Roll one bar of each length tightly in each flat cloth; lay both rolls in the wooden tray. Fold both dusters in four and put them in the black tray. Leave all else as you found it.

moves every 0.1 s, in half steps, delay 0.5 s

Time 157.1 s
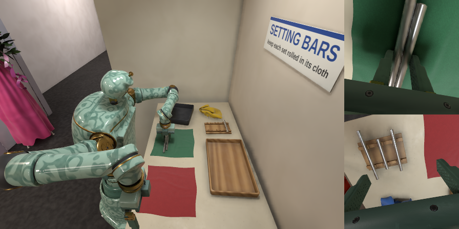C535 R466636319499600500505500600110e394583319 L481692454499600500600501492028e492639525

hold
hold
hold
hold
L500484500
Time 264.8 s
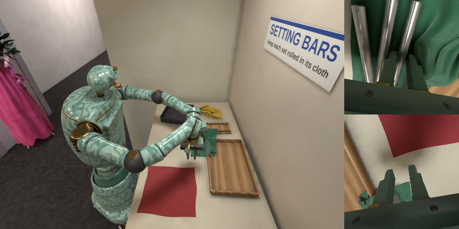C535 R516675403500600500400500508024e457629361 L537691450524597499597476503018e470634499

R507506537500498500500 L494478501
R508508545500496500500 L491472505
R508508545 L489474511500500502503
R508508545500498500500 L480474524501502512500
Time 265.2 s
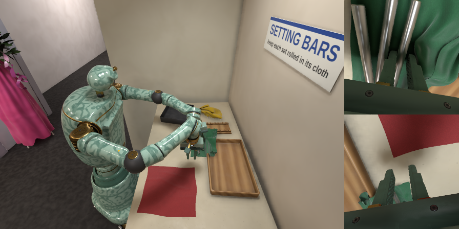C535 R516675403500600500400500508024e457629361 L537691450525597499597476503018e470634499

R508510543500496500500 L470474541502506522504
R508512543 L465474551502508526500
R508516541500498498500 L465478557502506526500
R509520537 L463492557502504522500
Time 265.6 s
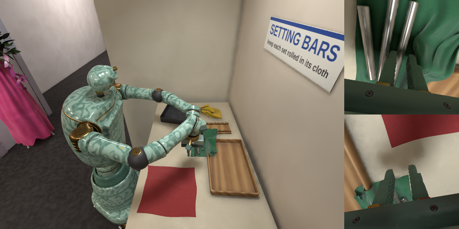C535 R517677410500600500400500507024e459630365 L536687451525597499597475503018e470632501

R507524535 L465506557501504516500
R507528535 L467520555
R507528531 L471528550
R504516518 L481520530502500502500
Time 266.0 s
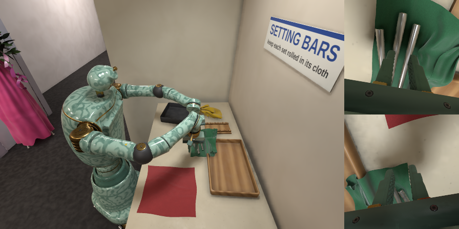C535 R519679419499600500400499505024e462631373 L530682459510599499599490499023e472628508

L491508511
hold
hold
R498508500 L499506510
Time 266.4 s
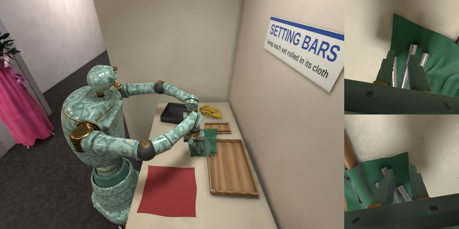C535 R521685426500600500400500505024e464634380 L523685471501600499600499497023e472628522

R498516498 L501512516
R498518498 L503514516
R500512498 L503512512
R500510498 L501512508
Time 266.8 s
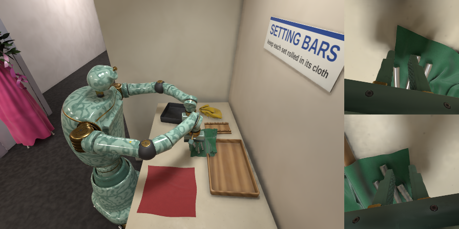C535 R521686428500600500400500505024e464635382 L522686473500600500600500497023e472629526

R498510500 L500512504
R498510500 L498512502
R498508500 L498510500
R500504500
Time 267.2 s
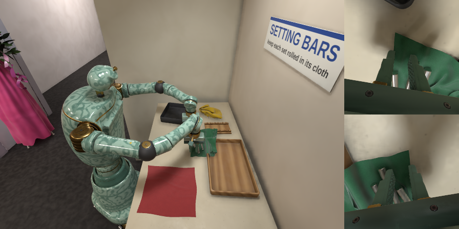C535 R521689428500600500400500504024e464637382 L522689476500600500600500497023e472630528

hold
L498500500
hold
hold
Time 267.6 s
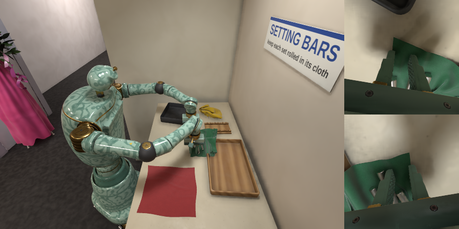C535 R521692427500600500400500505024e464638382 L522692477500600500600500497023e472632529

R498502500 L500500500
R498504500 L500502500
R498504500 L498504500
R498504500 L498504500
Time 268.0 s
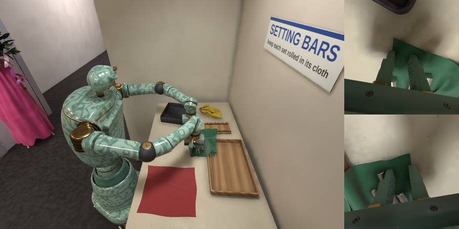C535 R521692427500600500400500505024e464639382 L522692477500600500600500497023e472632529

R498504500500500500497 L498504500
R500506500500500500494 L498506500500500500495
L500506500
R502506500500500500497 L502504500500500502497
hold
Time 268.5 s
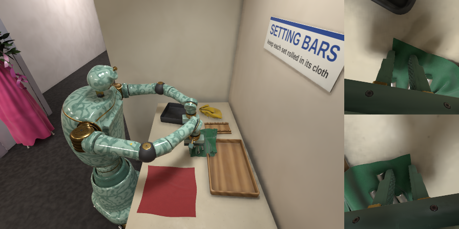C535 R521693427500600500400500505024e464639382 L522693477500600500600500497023e472633529

R504506498500500500496 L502506500500500500496
L504506500
R504506500498500500497 L502504500500500500497
R504506500 L504504500
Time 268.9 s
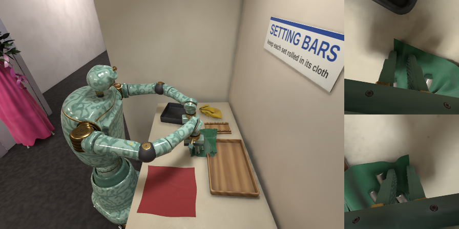C535 R521693427500600500400500505018e464639382 L522693477501600500600499497018e472633529

R504504498500500500497 L502506500500500500497
R504504498 L504506500
R504506498500500500505 L504504500500500500505
hold
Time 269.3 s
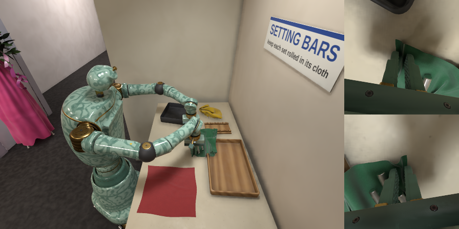C535 R522693427500600501400500504012e464639382 L523693477501600500600499497012e472633528

R502504498500500500497 L502504500500500502497
hold
R502506498 L502506500
hold
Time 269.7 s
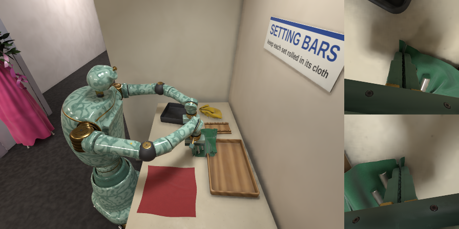C535 R522693427500600500400500504003e464639383 L523693477501600500600499497002e472633527

hold
R502504500500500502504 L500504500500500500504
hold
R500506500
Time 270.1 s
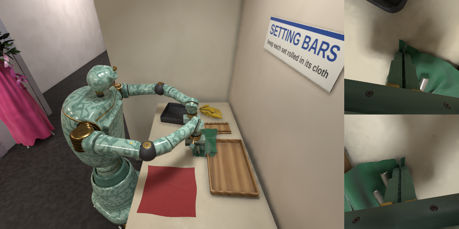C535 R523693427500600500400500504002e464639384 L524693477500600500600500497002e472633527

L500506500
hold
hold
hold
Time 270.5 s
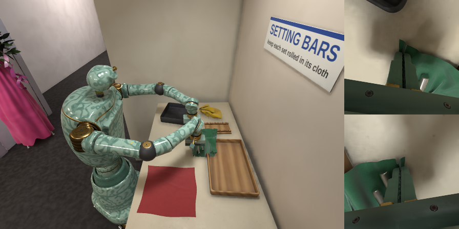C535 R523693427500600500400500504002e464639384 L524693477500600500600500497002e472633527

hold
R500502500 L500502500
R498498500 L500498500
R498494500 L498496500
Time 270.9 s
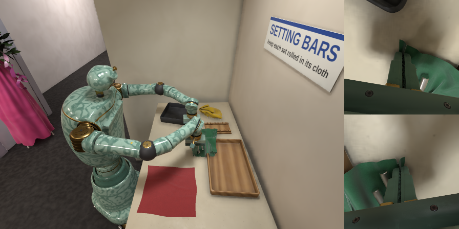C535 R523693427500600500400500504002e464639384 L524693477500600500600500497002e472633527

R498490500 L496492500
R496488500 L496490502
R496490500 L496490502500502500500
R494492499 L494490499
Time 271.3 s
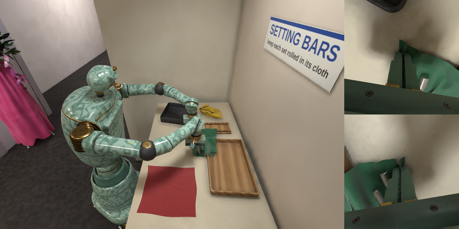C535 R523693427500600500400500504002e465639384 L524693477500600500600500497002e472633527

R490492501 L490492501
R486494501 L486494501
R484496501 L484496501
R482496500 L484496503
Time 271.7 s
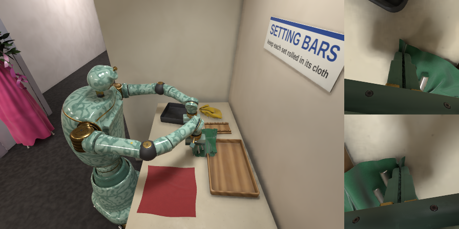C535 R523692427500600500400500504002e464638383 L524692477500600500600500497002e472632528

R482496500 L482496502
R480498502 L480496502
R476498502 L478498502
R474498502 L476498502
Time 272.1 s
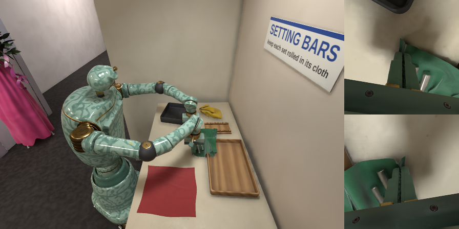C535 R521690427500600500400500504002e464638382 L522690477500600500600500496002e472631529

R474498502 L476498502
R474500502 L476498504502502500500
R472500501 L476500504
R472498501500502500500 L474500502
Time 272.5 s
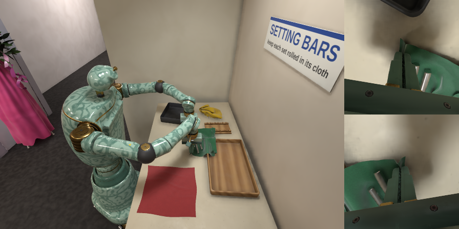C535 R517690428500600500400500504002e463637378 L519690477500600500600500496002e472631532

R474498502 L474498502
R474498504 L474498502
R474498502 L476498502
R474498502 L476500502
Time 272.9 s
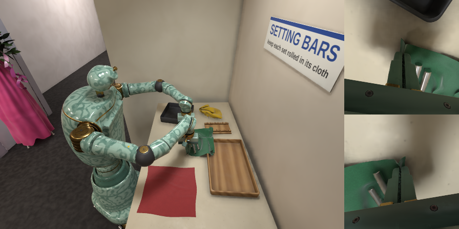C535 R512690428500600500400500504002e462637374 L513690477500600500600500495002e471631536

R474500502500502502500 L476500502
R474500502 L474498502500502500500
R476498502 L476498502
R484498503 L486498503
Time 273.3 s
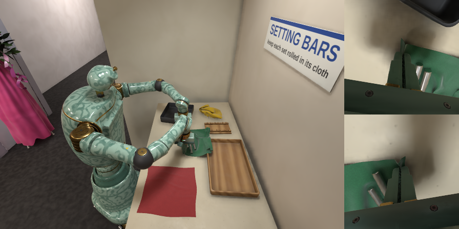C535 R507690428500600500400500505002e461637371 L509690477501600500600499495002e470631539

R492498501
hold
hold
L498498500
